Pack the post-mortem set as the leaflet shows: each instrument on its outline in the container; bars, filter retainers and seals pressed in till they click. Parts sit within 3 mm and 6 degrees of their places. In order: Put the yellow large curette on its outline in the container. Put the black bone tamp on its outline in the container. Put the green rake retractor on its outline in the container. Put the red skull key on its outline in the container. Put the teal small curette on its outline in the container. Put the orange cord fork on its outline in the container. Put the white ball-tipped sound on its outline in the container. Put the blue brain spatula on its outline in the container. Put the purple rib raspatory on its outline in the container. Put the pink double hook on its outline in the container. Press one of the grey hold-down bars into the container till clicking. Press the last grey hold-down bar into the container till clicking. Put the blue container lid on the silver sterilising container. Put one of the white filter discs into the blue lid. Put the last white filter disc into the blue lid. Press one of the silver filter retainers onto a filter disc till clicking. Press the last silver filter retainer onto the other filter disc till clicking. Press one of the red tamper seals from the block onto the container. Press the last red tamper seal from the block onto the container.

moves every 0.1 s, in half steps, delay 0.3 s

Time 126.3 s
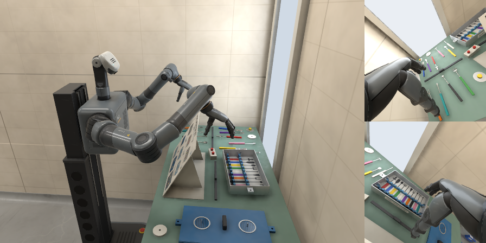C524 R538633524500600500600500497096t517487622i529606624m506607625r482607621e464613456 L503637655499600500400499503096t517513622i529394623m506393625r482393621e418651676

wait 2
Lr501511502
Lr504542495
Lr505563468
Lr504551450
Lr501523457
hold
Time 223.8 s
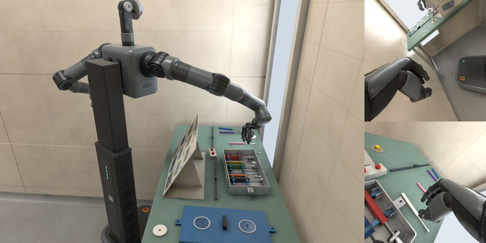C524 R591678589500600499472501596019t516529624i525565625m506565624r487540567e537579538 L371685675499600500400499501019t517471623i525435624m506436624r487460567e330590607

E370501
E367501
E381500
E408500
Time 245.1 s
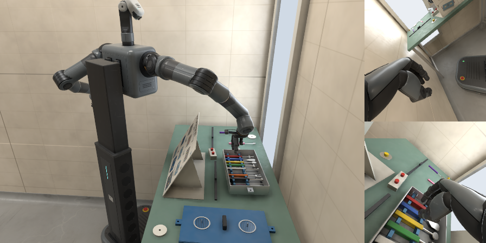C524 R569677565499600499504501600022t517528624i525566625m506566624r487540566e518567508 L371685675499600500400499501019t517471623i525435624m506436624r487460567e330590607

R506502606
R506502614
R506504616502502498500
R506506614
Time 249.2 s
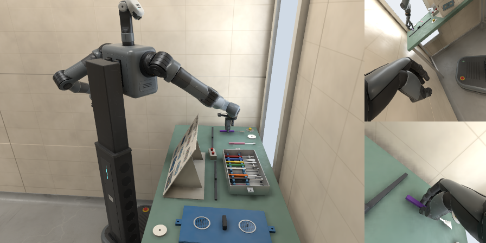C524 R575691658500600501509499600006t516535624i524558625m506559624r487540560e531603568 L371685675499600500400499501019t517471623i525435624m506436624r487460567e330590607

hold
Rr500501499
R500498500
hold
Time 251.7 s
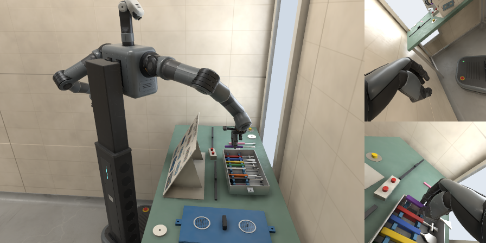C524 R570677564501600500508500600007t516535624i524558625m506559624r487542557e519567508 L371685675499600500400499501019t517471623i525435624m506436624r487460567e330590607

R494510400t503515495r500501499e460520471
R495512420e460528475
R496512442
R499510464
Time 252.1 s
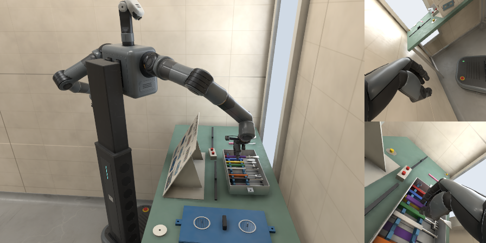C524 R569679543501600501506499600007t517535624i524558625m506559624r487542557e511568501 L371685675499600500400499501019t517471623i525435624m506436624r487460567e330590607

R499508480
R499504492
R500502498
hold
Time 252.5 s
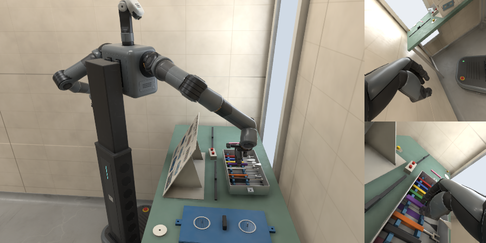C524 R568681534501600501506499600007t517535624i524558625m506559624r486543556e507572499 L371685675499600500400499501019t517471623i525435624m506436624r487460567e330590607

R500500500
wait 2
R500502500
R500508498498498500500
R500526498
R500540500500500500500
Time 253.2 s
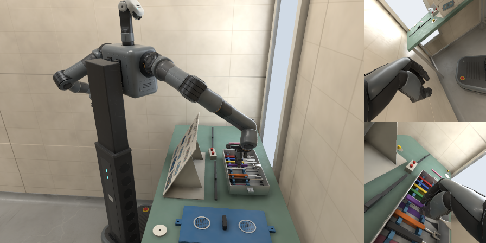C524 R568681533501600500506500600007t517535624i524558625m506559624r486543556e507572500 L371685675499600500400499501019t517471623i525435624m506436624r487460567e330590607

R498536500
R498526500
R498518502
R500510502
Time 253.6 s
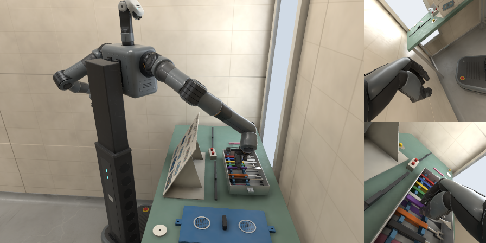C524 R568688533501600500506500600007t517535624i524558625m506559624r486543556e507579501 L371685675499600500400499501019t517471623i525435624m506436624r487460567e330590607

R500504500
R500502500
hold
hold
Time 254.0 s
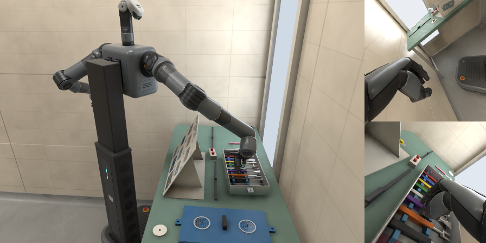C524 R568691533501600500506500600007t517535624i524558625m506559624r486543556e507582502 L371685675499600500400499501019t517471623i525435624m506436624r487460567e330590607

hold
R500500500t501508498i500495499m500497499
R500502500t499500500i500499500m500499500
Rt500499500i500501500m500501500
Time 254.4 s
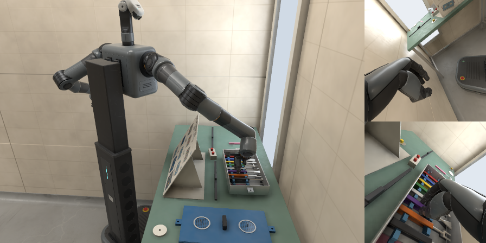C524 R568691533501600500506500600007t517535624i524558625m506559624r486543556e507582502 L371685675499600500400499501019t517471623i525435624m506436624r487460567e330590607

R500502500t500499500i500502500m500502500
R500500500t501499500i500503500m500503500
R500494500t500498499i500503499m500504500
R500482500t500495499i501505499m500507500r500499504
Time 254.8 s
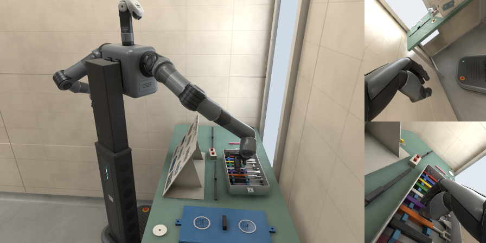C524 R568691533501600500506500600011t517532624i525560625m506559624r486543556e507582502 L371685675499600500400499501019t517471623i525435624m506436624r487460567e330590607

R500468500t500496499m500504500r500497506
R498454500t500498500m500501500r500498507e505454489
R500446500r500499506
R500454500r500500504
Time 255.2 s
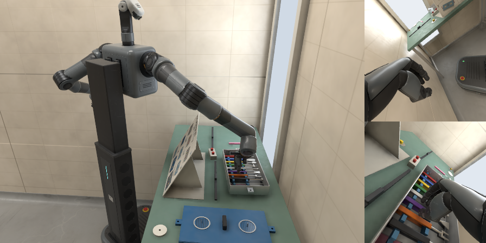C524 R568688533501600500506500600020t517529623i525564624m506566624r487541559e507579501 L371685675499600500400499501019t517471623i525435624m506436624r487460567e330590607

R500468500r500500503
R500482500
hold
R500500500
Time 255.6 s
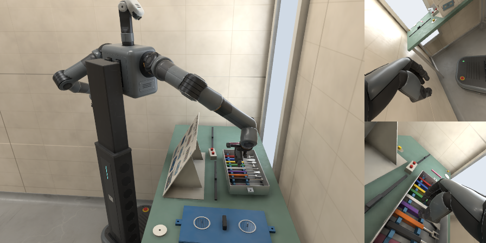C524 R568678533501600500506500600020t517528624i525565624m506565624r487540566e507569499 L371685675499600500400499501019t517471623i525435624m506436624r487460567e330590607

hold
R501500504t500497500i500503501m500504501
R505500524t500492500i501508501m500508501
R511500549t500493500i501507500
R515500579e529498520
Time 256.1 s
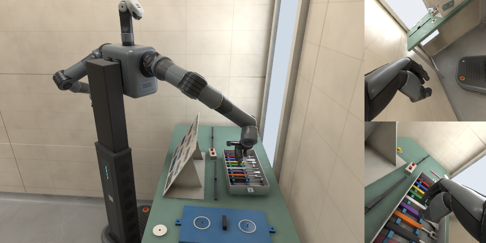C524 R568677533501600500506500600021t517528624i525566625m506565624r487540566e507569499 L371685675499600500400499501019t517471623i525435624m506436624r487460567e330590607

R520500600
R524500614
R523500620
R523500622502498500500
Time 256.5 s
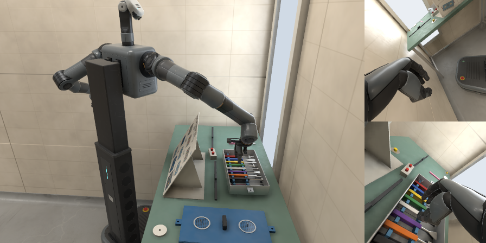C524 R570678546501600500506500600034t517521624i526573625m506572625r487540566e512569503 L371685675499600500400499501019t517471623i525435624m506436624r487460567e330590607

R522500620
R522504620
R525510622e538544557
R525516622e538550568
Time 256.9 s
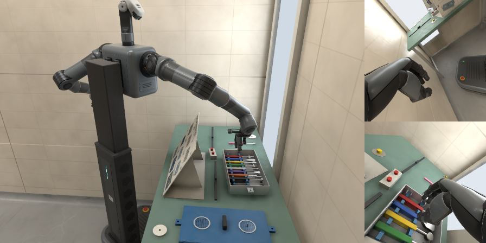C524 R576678575500600500505500600035t517521624i526573625m506572625r487540566e520576511 L371685675499600500400499501019t517471623i525435624m506436624r487460567e330590607

R524520618
R521526606
R517532593
R511534569
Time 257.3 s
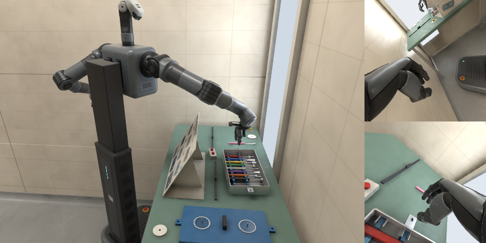C524 R581681598500600500505500600035t517521624i526573625m506572625r487540566e528587525 L371685675499600500400499501019t517471623i525435624m506436624r487460567e330590607

R508534545
R505528524
R503518510
R500510500
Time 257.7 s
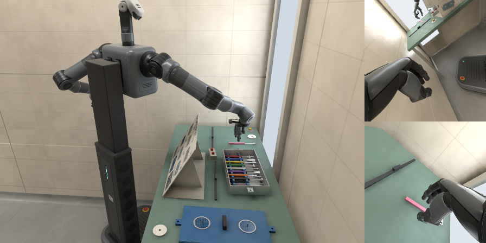C524 R584688616500600500505500600035t517521624i526573625m506573625r487540566e530597539 L371685676499600500400499501019t517471623i525435624m506436624r487460567e330590607

R500504500500498500500
hold
hold
hold
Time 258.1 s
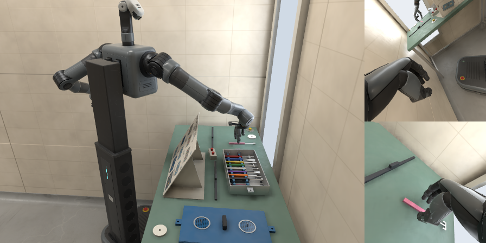C524 R584691618500600500505500600035t517521624i526573625m506573625r487540566e530599542 L371685675499600500400499501019t517471623i525435624m506436624r487460567e330590607

R500512498t500501500i500498500m500499500
R498524498
R498526500i500499500
R500520502
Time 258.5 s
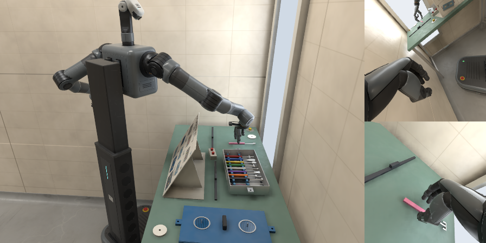C524 R585692618500600500504500600035t517521624i526573625m506572625r487540566e530599543 L371685675499600500400499501019t517471623i525435624m506436624r487460567e330590607

R500514502
R500510500
R500510498
R500512498
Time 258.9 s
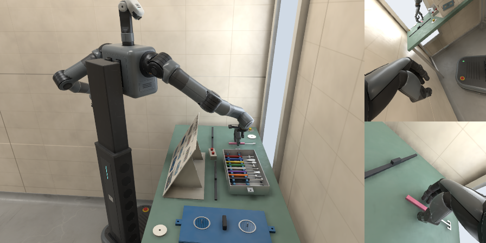C524 R584697618500600500504500600033t517522624i526571625m506571625r487540566e529602546 L371685675499600500400499501019t517471623i525435624m506436624r487460567e330590607

Rt500501500m500500499
hold
Rt500502500
hold
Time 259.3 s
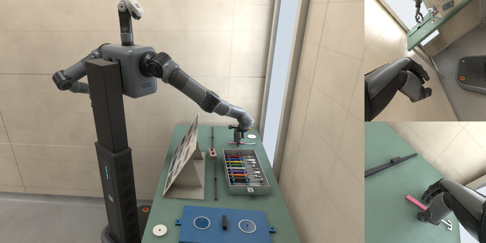C524 R585697618500600500504500600033t517521624i526571625m506571624r487540566e529602546 L370685675499600500400499501019t517471623i525435624m506436624r487460567e330590607

Rt500504500i500498500m500498501
R498506498t500505500i500495500m500496501
R498502498m500496500
Rt500506500i500495500m500495500
Rt500505500i500495500m500495500
Rt500505500i500495500m500495500
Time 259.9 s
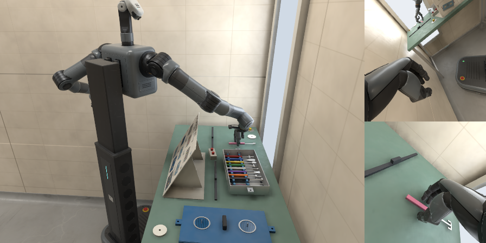C524 R584697618500600499504501600029t517523624i525568625m506569625r487540566e529602546 L371685675499600500400499501019t517471623i525435624m506436624r487460567e330590607

Rt500506500i500495500m500495500
Rt500506500i500495500m500495500
R500504500t500507500i500495500m500495500
Rt500507499m500496500
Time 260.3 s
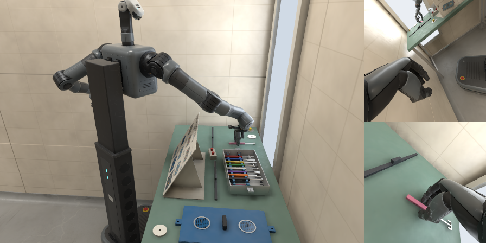C524 R584697618500600500504500600017t517528624i525562625m506562625r487540566e529602546 L371685675499600500400499501019t517471623i525435624m506436624r487460567e330590607

R500502500t500507498i500497499m500497499
Rt501513496i500495498m500495497r500500498
R500500500t502519494i499492497m500492496r500500497
R500494500t502519494i499491497m500492496
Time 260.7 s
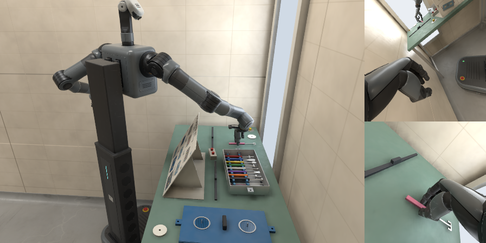C524 R584697618500600500504500600009t517532624i524558625m506558625r487540566e529602546 L371685675499600500400499501019t517471623i525435624m506436624r487460567e330590607

R500488500i499490497m500491496r500500497
R500478500r500500497
R498472500i499490496e508480485
R500472500r500500497e508480485
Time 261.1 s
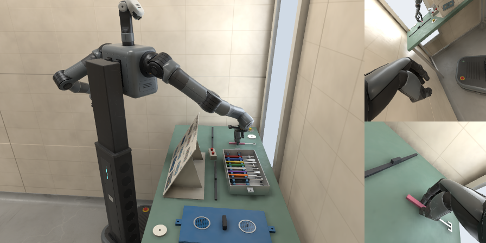C524 R584695618500600500504500600007t517534624i524558625m506557624r487540563e529601545 L371685675499600500400499501019t517471623i525435624m506436624r487460567e330590607

R500478500e504486487
R500488500t502517494i499492497m500492497r500501497e503494494
R500494500e502496498
hold
